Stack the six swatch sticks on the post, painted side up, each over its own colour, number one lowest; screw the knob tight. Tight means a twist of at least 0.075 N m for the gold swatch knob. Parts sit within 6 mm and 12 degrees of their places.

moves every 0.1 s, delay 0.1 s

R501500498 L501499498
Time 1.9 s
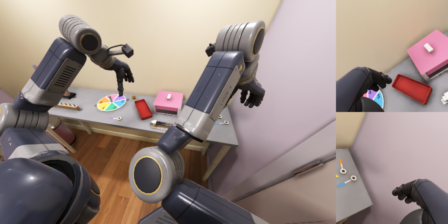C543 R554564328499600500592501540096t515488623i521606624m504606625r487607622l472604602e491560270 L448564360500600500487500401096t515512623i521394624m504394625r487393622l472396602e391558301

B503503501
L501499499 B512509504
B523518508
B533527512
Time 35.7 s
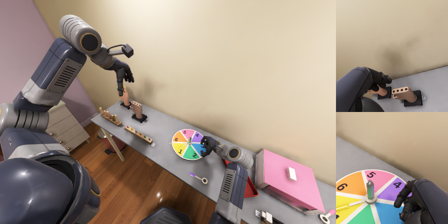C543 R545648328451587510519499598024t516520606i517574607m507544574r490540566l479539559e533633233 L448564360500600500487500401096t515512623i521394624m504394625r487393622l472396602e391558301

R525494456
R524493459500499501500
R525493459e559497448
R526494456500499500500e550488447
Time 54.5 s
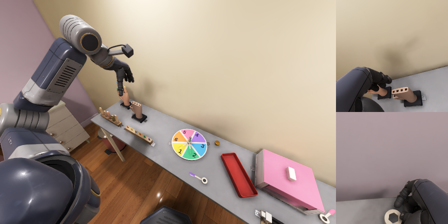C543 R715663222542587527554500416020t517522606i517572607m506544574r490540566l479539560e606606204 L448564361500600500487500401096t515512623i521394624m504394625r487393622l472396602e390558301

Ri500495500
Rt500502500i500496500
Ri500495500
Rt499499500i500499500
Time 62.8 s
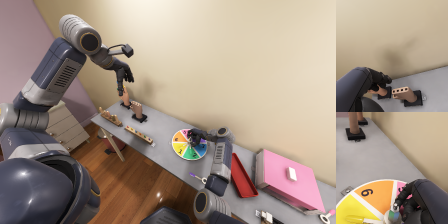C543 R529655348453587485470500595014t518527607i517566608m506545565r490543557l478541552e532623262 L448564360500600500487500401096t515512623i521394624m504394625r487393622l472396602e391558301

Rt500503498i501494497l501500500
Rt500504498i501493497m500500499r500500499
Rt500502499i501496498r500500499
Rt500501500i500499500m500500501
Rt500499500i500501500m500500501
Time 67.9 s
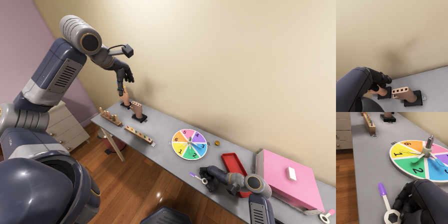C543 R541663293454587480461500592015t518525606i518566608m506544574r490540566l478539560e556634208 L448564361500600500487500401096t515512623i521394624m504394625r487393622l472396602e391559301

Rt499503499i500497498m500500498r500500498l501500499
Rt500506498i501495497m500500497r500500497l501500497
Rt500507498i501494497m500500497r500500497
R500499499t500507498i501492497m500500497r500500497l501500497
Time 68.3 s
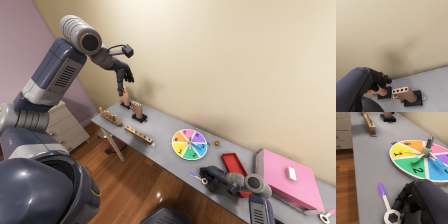C543 R541663293454587480461500592014t518526606i518566607m506544571r490540563l479539557e556634208 L448564360500600500487500401096t515512623i521394624m504394625r487393622l472396602e391559301

R500493501500503500500t500506498m500500497r500500497
R499488504500506500500t500505498i501493497m500500497r500500497l500500498
R499487507500510500500t500502499i501495499m500500497r500500497l500500498
R498489511500513501500m500500497l500500498
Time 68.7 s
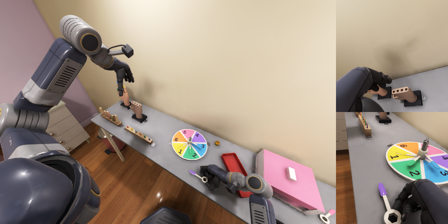C543 R541660295453587484469501595013t518526606i517566608m507544567r490540560l479540554e556633207 L448564360500600500487500401096t515512623i521394624m504394625r487393622l472396602e391558301

R498491513500516500500m500500497r500501498l500501498
R498492514501518500500m500501498
R497492514501519500500r500502499
R497492514500519500500
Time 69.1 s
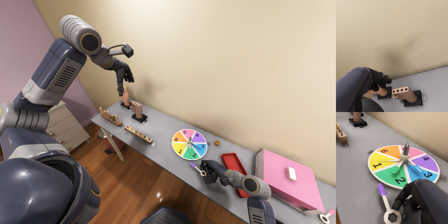C543 R539656302450587497494500600014t518526607i518566608m507545564r490541558l479540553e558632203 L448564360500600500487500401096t515512623i521394624m504394625r487393622l472396602e390558301

R497493514500519500500
R497493515501519500500
R497493515501518500500
R497493514500518501500
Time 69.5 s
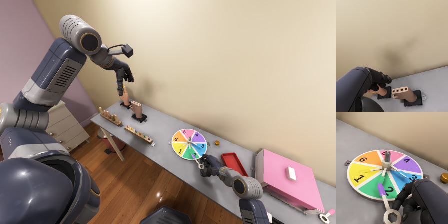C543 R538653310452587511522500598014t518526607i518566608m507545564r490542558l479540552e559632203 L448564360500600500487500401096t515512623i521394624m504394625r487393622l472396602e391558301

R497493514500519501500
R497492515500519500500
R497493515500519500500
R496493515500519500500
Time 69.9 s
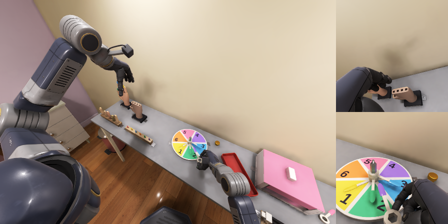C543 R537650317456587524548500588014t518526607i518566608m507545564r490542558l479540552e557633208 L448564360500600500487500401096t515512623i521394624m504394625r487393622l472396602e391558301

R496493515500519500500
R497492515500519500500
R497493514500519500500
R497493515500519500500
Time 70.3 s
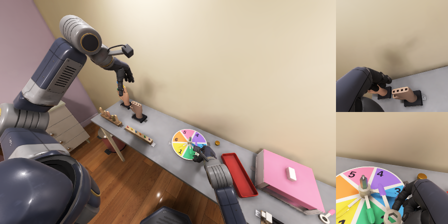C543 R535647324464587535571501570014t518526607i518566608m507545564r490542558l479540552e553635217 L448564360500600500487500401096t515512623i521394624m504394625r487393622l472396602e391558301

R496493515500519500500
R496493515500519499500
R496493515500519500500
R496492515500519500500
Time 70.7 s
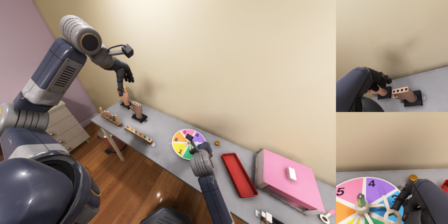C543 R534644332476587544588500547014t518526607i518566608m507545564r490542558l479540552e545635229 L448564360500600500487500401096t515512623i521394624m504394625r487393622l472396602e391558301

R496492515500519500500
R496493515500519500500e474492528
R496493516500518500500
R496493516500518500500
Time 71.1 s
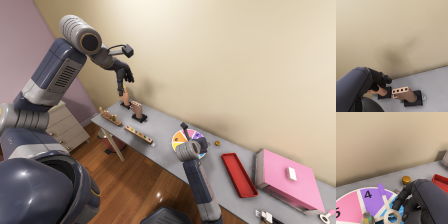C543 R532641339489587549598500521014t518526607i518566608m507545564r490542558l479540552e535632241 L448564360500600500487500401096t515512623i521394624m504394625r487393622l472396602e391558301

R497494515500518500500
R497494515500518500500
R497495514500517500500
R497498512500515500500
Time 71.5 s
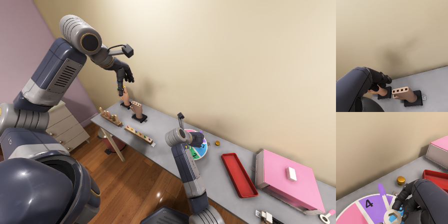C543 R531639346503587550600500494014t518526607i518566608m507545564r490542558l479540552e525625253 L448564360500600500487500401096t515512623i521394624m504394625r487393622l472396602e391558301

R498503508500510500500
R499506505500506500500
R500505501500503500500
hold
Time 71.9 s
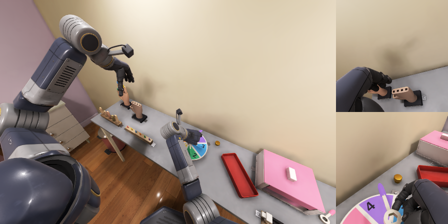C543 R530641349509587549598500482014t518526607i518566608m507545564r490542558l479540552e523621258 L448564360500600500487500401096t515512623i521394624m504394625r487393622l472396602e391558301

hold
hold
R500507499501499500500
R500513499501498500500
R500512498501498500500
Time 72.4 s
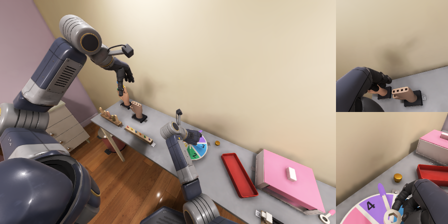C543 R530643349509587549599500483014t518526607i518566608m507545564r490542558l479540552e523622257 L448564360500600500487500401096t515512623i521394624m504394625r487393622l472396602e391558301

R500507498
R501506498
R501508499
R501514499
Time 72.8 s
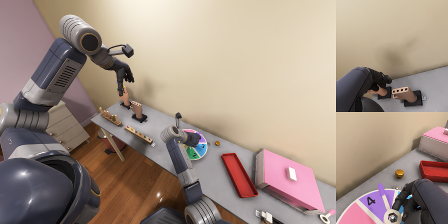C543 R530647349508586550599500485014t518526607i518566608m507545564r490542558l479540552e524624255 L448564360500600500487500401096t515512623i521394624m504394625r487393622l472396602e391558301

R501518499
R501514499
R501507499
R500502499
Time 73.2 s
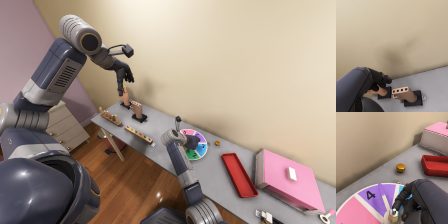C543 R530653349508586550599500485014t518526607i518566608m507545564r490542558l479540552e525624255 L448564360500600500487500401096t515512623i521394624m504394625r487393622l472396602e391558301

hold
hold
hold
Rt499501500i500497499
Rt501500500i500499500
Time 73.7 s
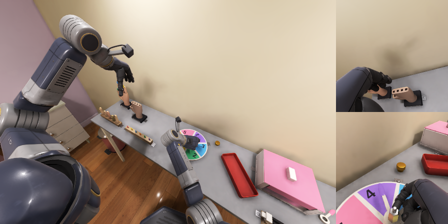C543 R530653349508586550599500485014t518526607i518566608m507545564r490542558l479540552e525624255 L448564360500600500487500401096t515512623i521394624m504394625r487393622l472396602e391558301

Rt500498500i500502500
Rt500497500i500503500
Rt500496501i500503500
Rt500498500
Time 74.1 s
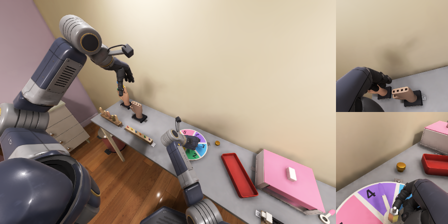C543 R530653349508586550599500485019t518523607i517569609m507545564r490542558l479540552e525624255 L448564360500600500487500401096t515512623i521394624m504394625r487393622l472396602e391558301

Rt499500499i499502499m500499504r500500502l500500502
Rm500500506l500499503
Rm500500506r500498506
Rm500500505
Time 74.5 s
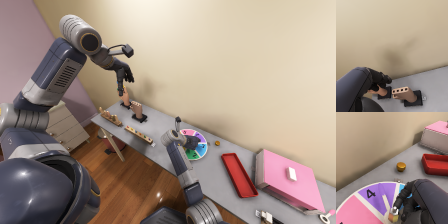C543 R530653349508586550599500485019t517523606i517571608m507544570r490541561l478540555e525624255 L448564360500600500487500401096t515512623i521394624m504394625r487393622l472396602e391558301

Rm500499504r500499505l500500502
hold
hold
R503492493500499500500t500497500i500503500l500500502
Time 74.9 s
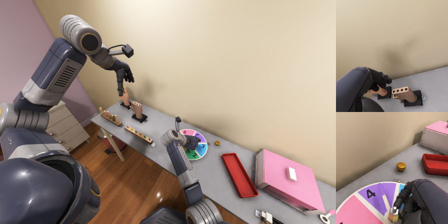C543 R530653349508586550599500485019t517523606i517571608m507543574r490540566l478540557e525624255 L448564360500600500487500401096t515512623i521394624m504394625r487393622l472396602e391558301

R507484486500498500500
R518479478500495500500
R530479472500492500500l501500501
R539480469500490500500
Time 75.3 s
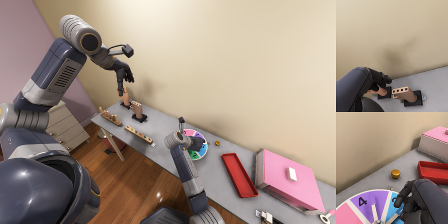C543 R537646340504586550600500492023t517520606i517574608m507543574r490540566l478539559e531629247 L448564360500600500487500401096t515512623i521394624m504394625r487393622l472396602e391558301

R543482469500489500500
R544483469500488500500
R545483470500488500500
R545484470500488500500
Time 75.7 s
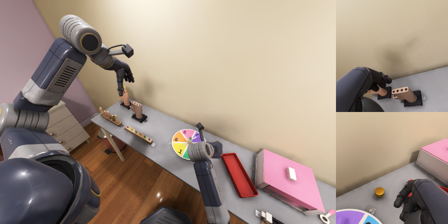C543 R556638328495587550600500510023t517520606i517574608m507543574r491540566l479539559e543635232 L448564360500600500487500401096t515512623i521394624m504394625r487393622l472396602e391558301

R545485470500489500500
R545486469500489500500
R545487469500488500500
R545489469500488500500
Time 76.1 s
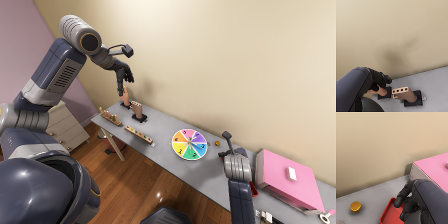C543 R575632315486587548596501527023t517520606i517574608m507543574r491540566l479539559e549635220 L448564360500600500487500401096t515512623i521394624m504394625r487393622l472396602e391559301

R545492469500488500500
R545494469500488500500
R545495469500487499500
R545497469500487499500
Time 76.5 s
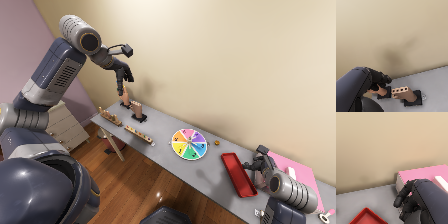C543 R594629302477587544590501544023t517520606i517574608m507543574r491540566l479539559e547635218 L448564360500600500487500401096t515512623i521394624m504394625r487393622l472396602e390559301

R546500469500487500500
R546502469500487500500e508496563
R545504469500487500500e522490566
R544506470500487500500e537485556
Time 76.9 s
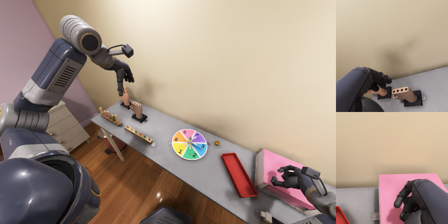C543 R614630288469586540580501560023t517520606i517574608m507543574r491540566l479539559e551633242 L448564360500600500487500401096t515512623i521394624m504394625r487393622l472396602e391558301

R545507469500487499500e548482540
R545509468500488499500
R545510468499488499500
R545511469499488499500
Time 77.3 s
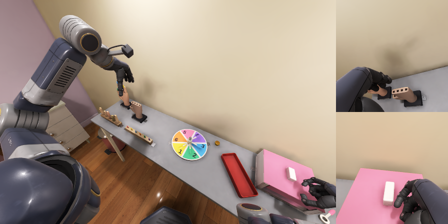C543 R633634276462586534567501574023t517520606i517574608m507543574r491540566l479539559e572625254 L448564360500600500487500401096t515512623i521394624m504394625r487393622l472396602e390559301

R545511469499488499500
R542513470500489499500
R539515472500490499500
R534519476500491499500
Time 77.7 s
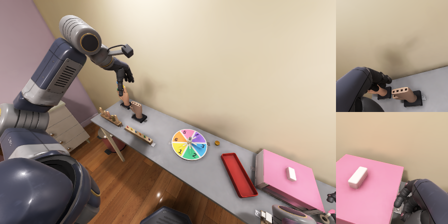C543 R652640263457586527553500585023t517520606i517574608m507543574r491540566l479539559e593616248 L448564360500600500487500401096t515512623i521394624m504394625r487393622l472396602e390559301

R528522480499493500500
R519526486499495500500
R511527492500497499500
R505525496
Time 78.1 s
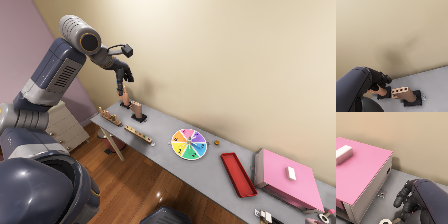C543 R661650257455586522545501589023t517520606i517574608m507543574r491540566l479539559e602611240 L448564360500600500487500401096t515512623i521394624m504394625r487393622l472396602e390559301

R501520498
R499512499
hold
R499499500
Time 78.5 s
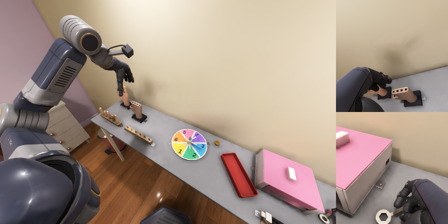C543 R661656256455587522545501589023t517520606i517574608m507543574r491540566l479539559e602612239 L448564360500600500487500401096t515512623i521394624m504394625r487393622l472396602e390559301

hold
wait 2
R499499500
R498499500
hold
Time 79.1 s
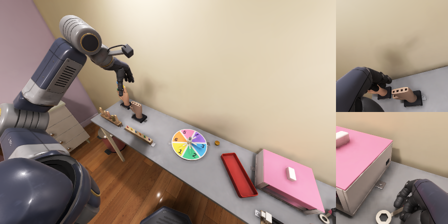C543 R661656257455587522545501589023t517520606i517574608m506543574r491540566l479539559e602612239 L448564360500600500487500401096t515512623i521394624m504394625r487393622l472396602e390559301

hold
hold
R494509506
R489517512
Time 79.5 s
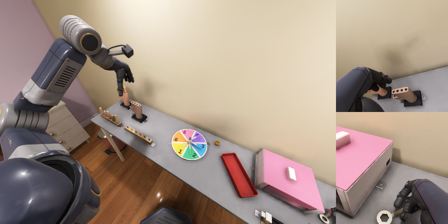C543 R660658258455587522545500589023t517520606i517574608m507543574r491540566l479539559e601613240 L448564360500600500487500401096t515512623i521394624m504394625r487393622l472396602e390559301

R491517509
R497512503
R499507499
hold
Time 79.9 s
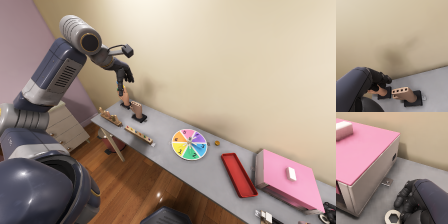C543 R658663260455587522545500589023t517520606i517574607m507543574r491540566l479539559e598615240 L448564360500600500487500401096t515512623i521394624m504394625r487393622l472396602e390559301

hold
Rt499499500i499500500
Rt500504500i500496500
Rt500505500i500495500
Rt500503500
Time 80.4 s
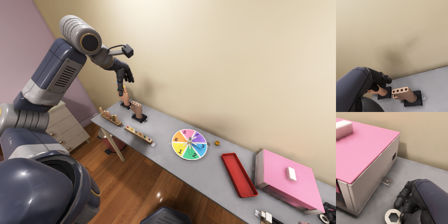C543 R658663260455587522545500589019t517523606i517571607m507543574r491540566l479539559e598615240 L448564360500600500487500401096t515512623i521394624m504394625r487393622l472396602e390559301

Rt500503500i501496500
Ri501496500
Rt500502500i501496500
Rt499500500i499500500
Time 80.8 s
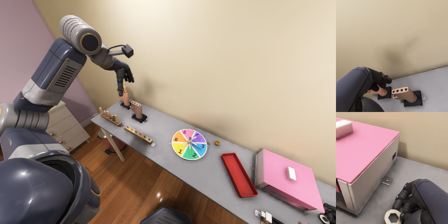C543 R658663260455587522545501589015t518525606i518566607m507543574r491540566l479539559e598615240 L448564360500600500487500401096t515512623i521394624m504394625r487393622l472396602e390559301

Rt500501499i500498499
Rt500505499i501496498m500500497r500500497l500500498
Rt500507498i501493497
R499498500t500503499i501496499m500500497r500500497l501500497
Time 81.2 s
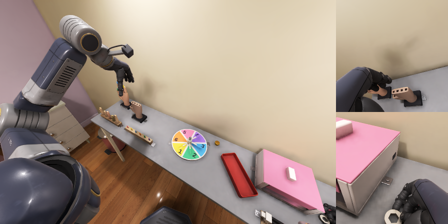C543 R658663260455587522545501589014t518526606i518566607m507543572r491540564l479540558e598615240 L448564360500600500487500401096t515512623i521394624m504394625r487393622l472396602e390559301

R499491499t500502500i500497500m500500497r500500497
R499482499m500500497l500500498
R499473499i500496499m500500497r499500497l500500498
R497469500m500500497l500500498
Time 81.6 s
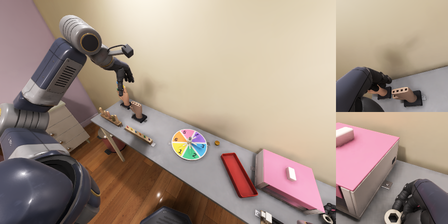C543 R658657260455587522545500589013t518526607i517566608m507543568r490540561l479540555e598615242 L448564360500600500487500401096t515512623i521394624m504394625r487393622l472396602e390559301

R495467501e500496511
R492467504501499500500m500501498r500501499l500501499
R488470507501497500500t500503498i501495498m500501498r500501499l500501499
R485475508500496501500t500504498i501494497m500501498r500501498l500501498e495503504
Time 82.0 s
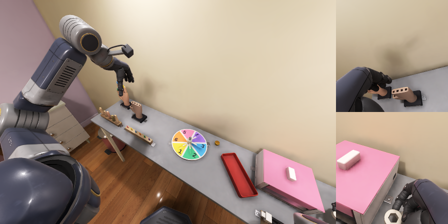C543 R654643262456587522544500590014t518527606i517566608m507544565r490541559l478541553e598614246 L448564360500600500487500401096t515512623i521394624m504394625r487393622l472396602e390558301

R483478509500496501500t499505498i501493497r500501498e491513485
R478481514501494501500t500506498i502492497m500500499e488519470
R472484518501492501500m500500499r500501499l500501499e487518469
R465488522501490501500t500506497r500501499e486515476
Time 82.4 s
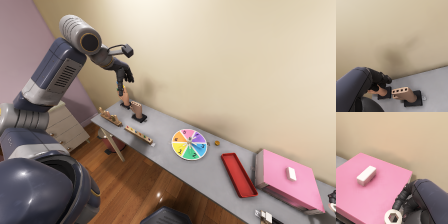C543 R645634268453587518536500593014t517527607i518566608m507545563r490542557l478541551e593621237 L448564360500600500487500401096t515512623i521394624m504394625r487393622l472396602e390558301

R460491527501488501500r500501499e485513484
R457494530501487501500r500501499e486511490
R456495531501487501500e487509496
R456495530501487501500e488507499
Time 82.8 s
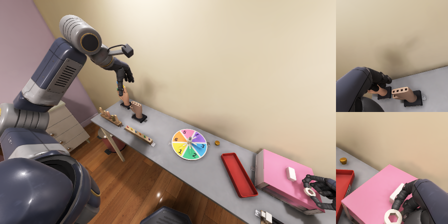C543 R627631280450586509517500598013t517527606i518566608m507545563r490543556l478542551e587625232 L448564360500600500487500401096t515512623i521394624m504394625r487393622l472396602e390558301

R456495530501487501500e491504497
R456496530500487501500e495503494
R456497530500487501500e499501493
R456498530501487501500e499501499
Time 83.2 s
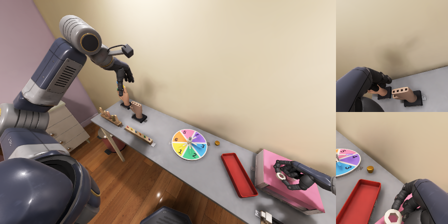C543 R607630293449586498497501600013t517527606i518566608m507545563r490543556l478542551e584627230 L448564360500600500487500401096t515512623i521394624m504394625r487393622l472396602e390558301

R456499530501488501500e497501507
R456500531501488500500i500492496e497501512
R456500531500488500500t500503499i500494498
R457501530500489500500t500502499i500496498
